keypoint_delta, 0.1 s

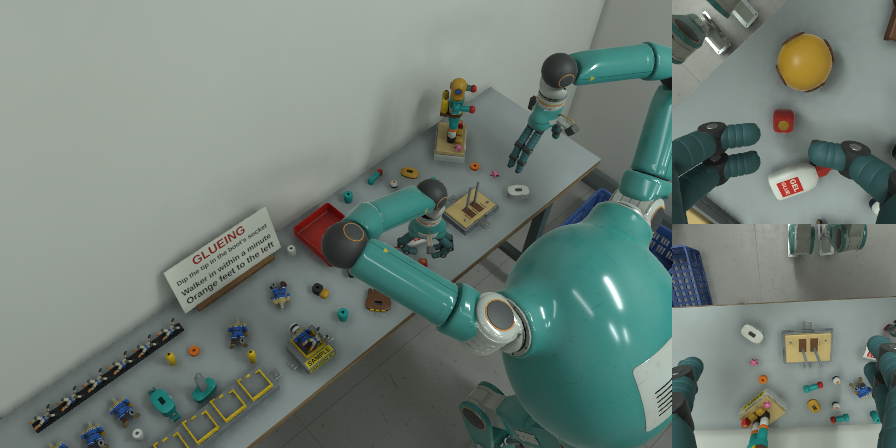R 433 1182 1106, 0 100 0, -76 0 -65, 126, tips 0 -75 146, 12 74 147, -12 74 147. L 178 1423 980, 0 100 0, -100 0 2, 33, tips 0 26 129, 12 -24 131, -12 -24 131. Base. Camera 1475, -3 80 60, 100 3 0

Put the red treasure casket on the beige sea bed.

R500500500 L500523500495499498504499499t500500500i500500501m500500501 B500500500
